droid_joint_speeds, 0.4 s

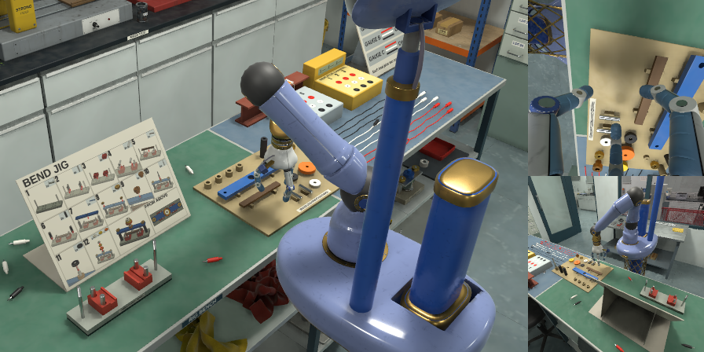R joints -35 45 -65 128 61 48 -49, 394 -113 87, 0 0 -100, 92 -38 0, 76, tips 0 -45 146, 40 23 147, -40 23 147. Torso joints 596. Base. Camera -541 1114 1218, 51 -64 -58, -75 -66 5

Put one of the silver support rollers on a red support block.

[0.68, 0.26, 0.13, -0.27, 0.15, 0.09, -0.18, 0.47, 0.000, 0.000, 0.000, 0.000, 0.000, 0.000, 0.000, 0.000, 0.000, 0.000, 0.000, 0.000, 0.000]
